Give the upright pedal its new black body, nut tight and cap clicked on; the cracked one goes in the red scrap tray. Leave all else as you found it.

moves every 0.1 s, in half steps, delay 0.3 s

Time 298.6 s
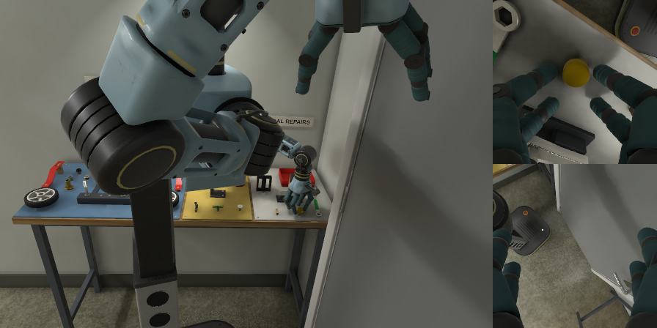C528 R539518347531586541589488456112t519434631i519566631m481566631r481434631e476531326 L565677507500600500416500445032t519524631i519476631m481476631r481524631e500598539

L500380503498516501500t500499500i500502500m500501500r500499500
L506356508500524500500t500493498i500511497m500510497r500490497
L514350517498528501500t500501501i500497501m500498501r500502501
L544372542500530500500
L572408569500532503500t500503501i500494501
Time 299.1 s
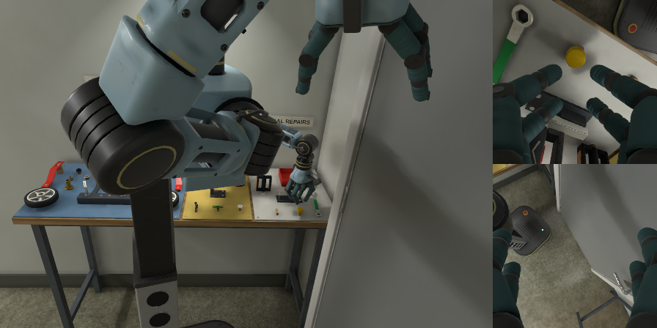C528 R539518347531586541589488456112t519434631i519566631m481566631r481434631e476531326 L565660507501600500413501450024t519521630i519481631m481480630r481520630e499593544

L598452592500532503500
L607494598500532500500i500499500
L594548586500532500500
L569596564500532497500
L539632539502530499500
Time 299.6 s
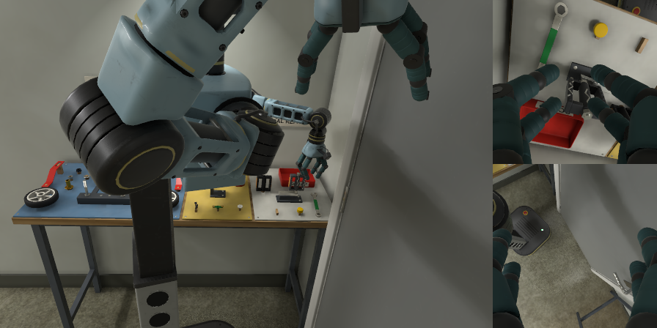C528 R539518347531586541589488456112t519434631i519566631m481566631r481434631e476531326 L579644520499600499405499470028t519522631i519478631m481478631r481522631e507584544

L516646520502528496500
L501632509503522498500
L497606502502514496500
L496568501
L497536500500504497500
